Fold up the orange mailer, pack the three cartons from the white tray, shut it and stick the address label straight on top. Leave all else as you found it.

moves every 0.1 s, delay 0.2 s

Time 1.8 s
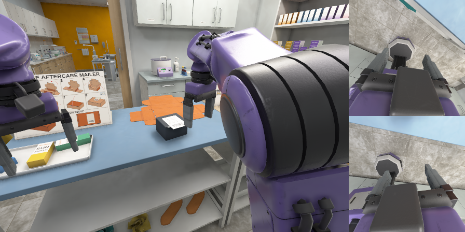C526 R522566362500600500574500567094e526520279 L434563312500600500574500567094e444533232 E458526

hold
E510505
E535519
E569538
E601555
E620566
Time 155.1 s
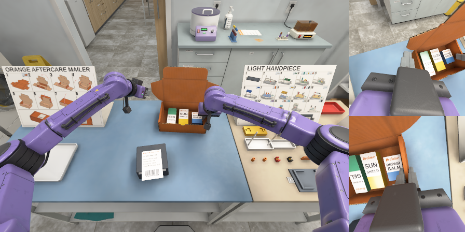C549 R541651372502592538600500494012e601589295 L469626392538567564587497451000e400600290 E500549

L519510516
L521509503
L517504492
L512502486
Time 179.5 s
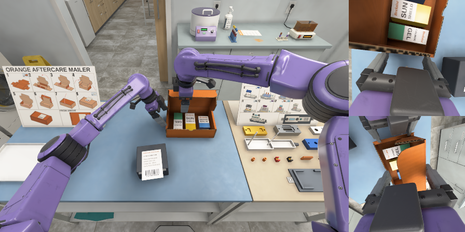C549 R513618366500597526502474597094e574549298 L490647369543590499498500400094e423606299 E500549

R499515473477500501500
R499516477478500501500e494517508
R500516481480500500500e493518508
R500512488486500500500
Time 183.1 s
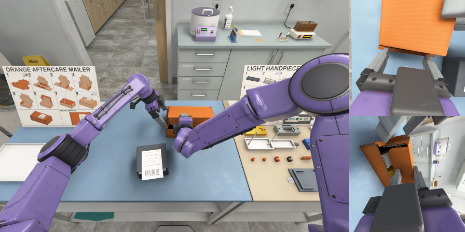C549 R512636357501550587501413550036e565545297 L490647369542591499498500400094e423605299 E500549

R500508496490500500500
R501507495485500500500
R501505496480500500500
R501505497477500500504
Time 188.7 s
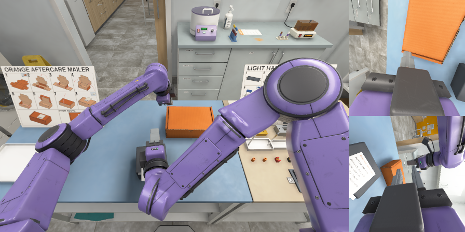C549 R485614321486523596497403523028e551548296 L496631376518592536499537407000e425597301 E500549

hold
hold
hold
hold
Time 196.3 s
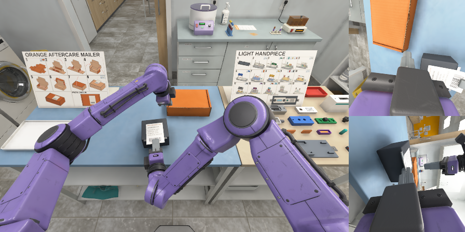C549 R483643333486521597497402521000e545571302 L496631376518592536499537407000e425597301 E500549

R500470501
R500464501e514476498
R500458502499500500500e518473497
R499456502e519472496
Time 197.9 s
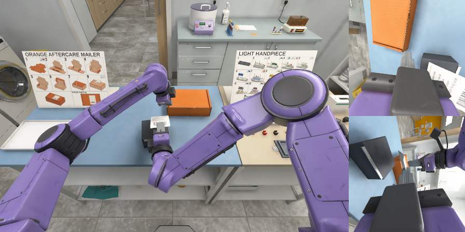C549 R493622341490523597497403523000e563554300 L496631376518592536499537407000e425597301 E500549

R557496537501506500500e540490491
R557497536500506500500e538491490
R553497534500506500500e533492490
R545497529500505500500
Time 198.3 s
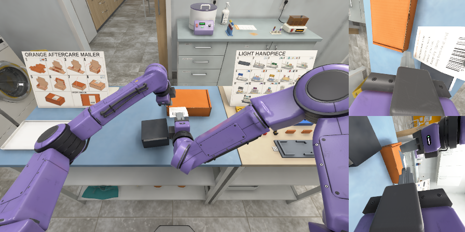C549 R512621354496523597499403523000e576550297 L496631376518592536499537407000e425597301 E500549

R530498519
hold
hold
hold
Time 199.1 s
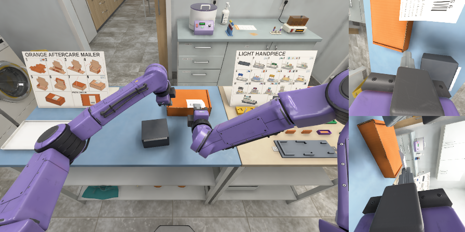C549 R526621363501523597500403523000e583549295 L496631376518592536499537407000e425597301 E500549

B532500500
B545500499
B553500499
B555500499
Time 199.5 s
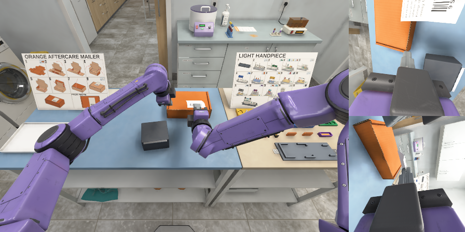C549 R526620363501522598500402522000e583549297 L496630377518591537499538407000e425598304 E500549

B550500500
B538500500
R500497496 B522500500
hold
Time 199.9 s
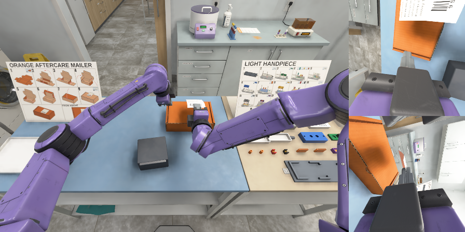C549 R526621362501523597500403523000e583549293 L496632375518592536499536407000e425597300 E500549

hold
hold
hold
hold
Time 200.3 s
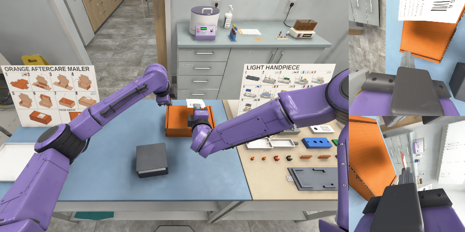C549 R526621363501523597500403523000e583549295 L496631376518592536499537407000e425597301 E500549

hold
hold
hold
hold
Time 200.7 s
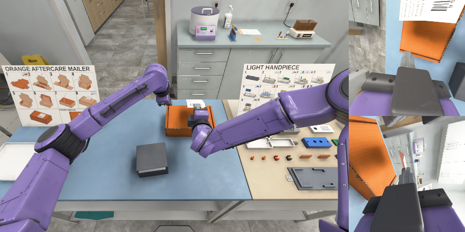C549 R526621362501523597500403523000e583549294 L496631375518592536499537407000e425597301 E500549

hold
hold
R499515500
R499529500
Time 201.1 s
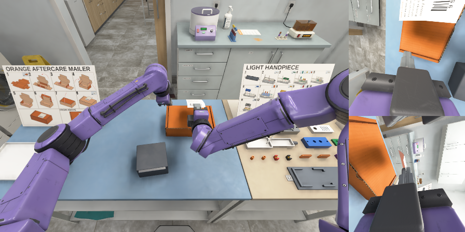C549 R526621363501523597500403523000e583549295 L496631376518592536499537407000e425597301 E500549

R499537501
R499534502 L503501501
R499527502 L519506506504499503500
R500521500 L537512511508497506500e537499506
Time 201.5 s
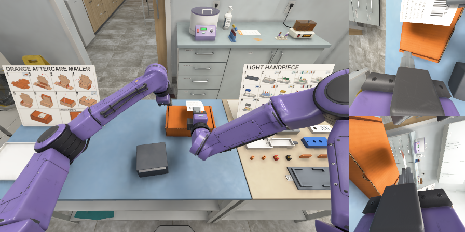C549 R526627363501523597500403523000e581553298 L496631376518592536499537407000e425597301 E500549

R501518497 L553516514511496508500e555498507
R502516496 L559519515512495509500e563498503
R501515495 L556520511510496509500e565496500
R500515494 L548521506507496507500e560497496
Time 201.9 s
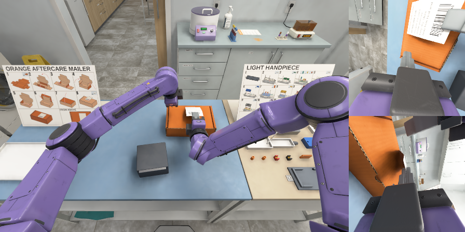C549 R526636363501523597500403523000e578560301 L507635379511590543499543410000e439597303 E500549

R499514493 L538518502504497505500e551498493
R499513493 L529516500502498503500
R499509495 L518513499501499502500
L510511499
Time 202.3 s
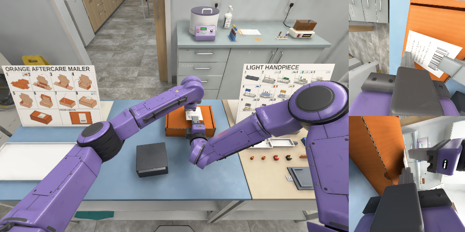C549 R526640361501523597500403523000e577563301 L521641381503587549499549413000e454596302 E500549

L503509500
R499500500500500500512 L500508500
R500499500
R500497499
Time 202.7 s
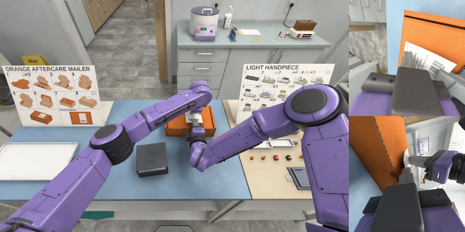C549 R526643360501523597500403523000e577565302 L526645381501587550499550413000e460596300 E500549

R500496494
R500496487
R500498475
R500501466499500500500e509507499
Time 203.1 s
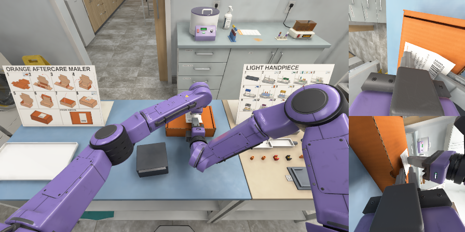C549 R526642360501522597500403522012e577564302 L526645381501586550499550414000e460596301 E500549

R506506470495500500500
R512511480492500500500
R517514490488500500500
R518516495487500500500
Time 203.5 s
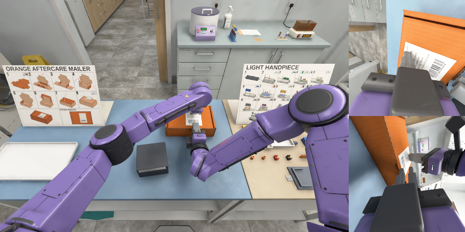C549 R526642351501524597500403524012e580565302 L526645381501586550499550414000e460596301 E500549

R513515502
R508513507
R503509509
R501505506499500500500
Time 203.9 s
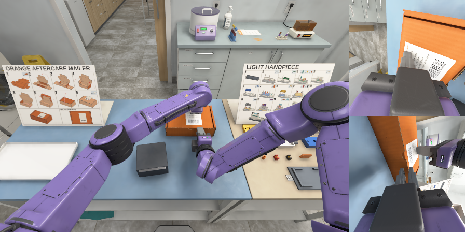C549 R531646348501536593500407536012e584561300 L526645381501586550499550414000e460596301 E500549

hold
hold
hold
hold
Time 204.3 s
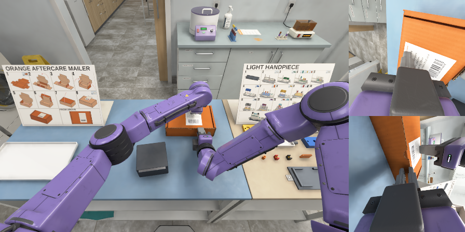C549 R532648350501537593500407537012e583562300 L526645381501586550499550414000e460596301 E500549

hold
R500501501
R500501502
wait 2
L500505497498500501500
L500505493496500501500
L500506486492500501500
L500507477488500500500
L500507471485500500500
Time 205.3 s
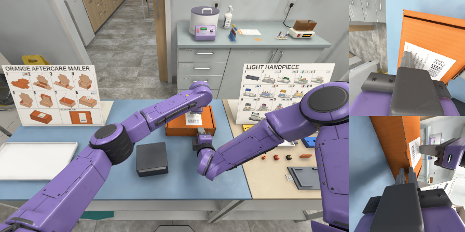C549 R532648350501537593500407537012e583562300 L526645381500587549499549413000e460596301 E500549

L499507468483500500500
L500507467482500500500e502505499
L500507467482500500500
L500507468482500501500
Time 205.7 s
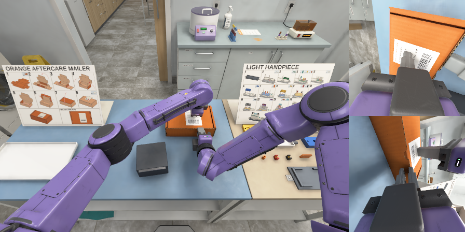C549 R532648350501537593500407537012e583562300 L526645373500593537499537407000e459596301 E500549

L500506469483500500500
L500506473485500500500
L500505477488500500500
L500505485491500500500
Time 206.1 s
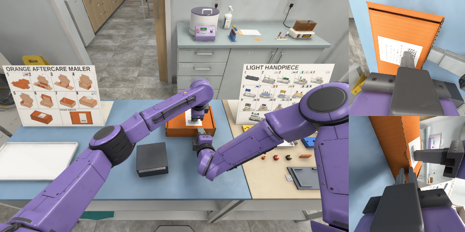C549 R532649350501537593500407537012e583562300 L526646363500598520499520402000e460597301 E500549

hold
L500504496497500500500
hold
hold
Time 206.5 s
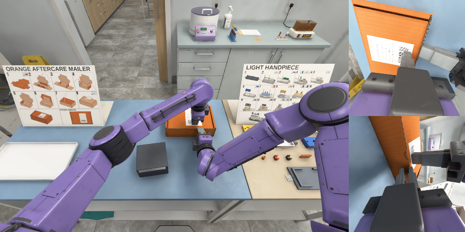C549 R532649350500537593500407537012e583562300 L526647359500599511499511401000e460597301 E500549

hold
R502496493 L500495498e501501500
R503489486499501500523 L497486498499500500518e498498502
R505481482495501500500 L486477500501500499500e482499505
R506475484491500500540 L472470501503500497526e463500508
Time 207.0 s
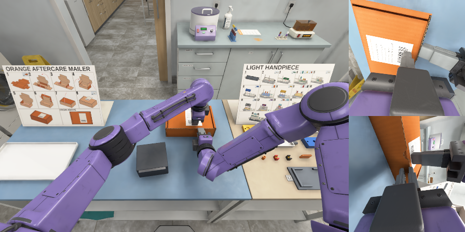C549 R532647348501538593500407538020e584561299 L526645358500599511499511401017e459597300 E500549

R506471490487500500529 L456469502504501495500e445503508
R505470495484500500534 L445470503505501494525e434505504
R505469498483500500500 L439471504505501494500e432503500
R504471499483500500500 L438471504506501494525e434503495
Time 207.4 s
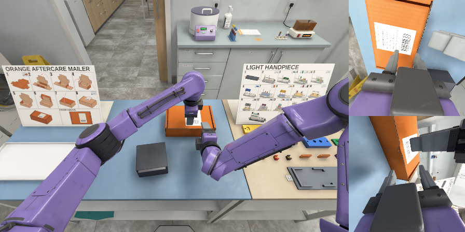C549 R535639344501548587500413548093e589550293 L514636359505599515499515401069e445598303 E500549

R503478499488500501500 L438470504506502494500e437501491
R501488499493500501500 L441471504506502494500e443501488
L457479503e461501490
L475489502
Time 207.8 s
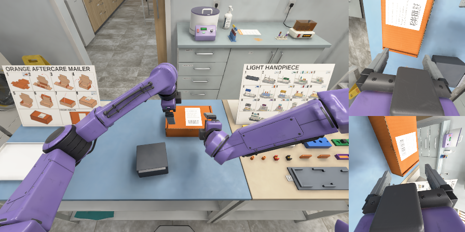C549 R536631344501561579501421561094e594540285 L494626360512597522499523403094e424599301 E500549

hold
L499499500500500500500
hold
L500500500
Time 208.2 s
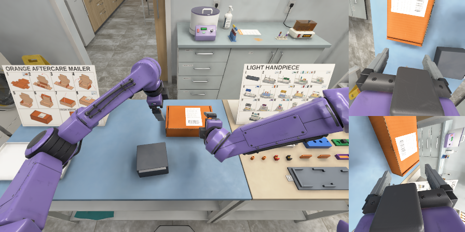C549 R536631344501562579501421562094e595540284 L488623360514596524499524403094e419599299 E500549

hold
hold
hold
R500500499 L501500501
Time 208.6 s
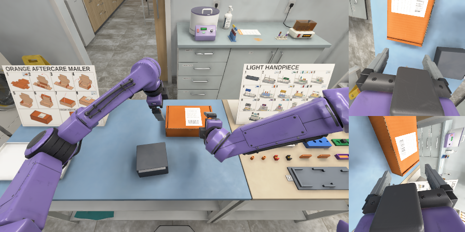C549 R536631344501562579501421562094e595540284 L488623360514596524499524403094e419599299 E500549

hold
L500500501
R500499499
hold
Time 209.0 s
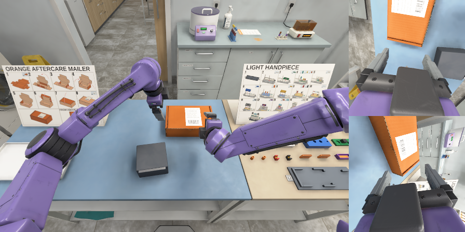C549 R536631344501562579501421562094e594540284 L488623361514596524499524403094e419599299 E500549

hold
hold
R500500500
hold
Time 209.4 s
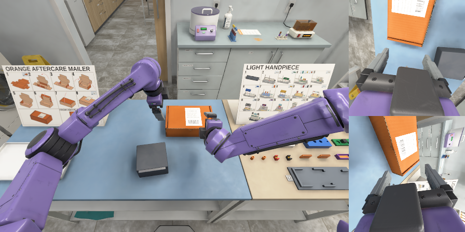C549 R536631344501562579501421562094e594540284 L488624361514596524499524403094e419599299 E500549

hold
hold
hold
hold
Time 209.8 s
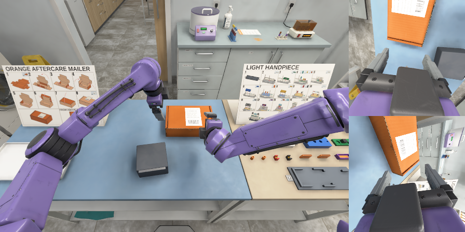C549 R536631344501562579501421562094e594540284 L488624361514596524499524403094e419599299 E500549

done
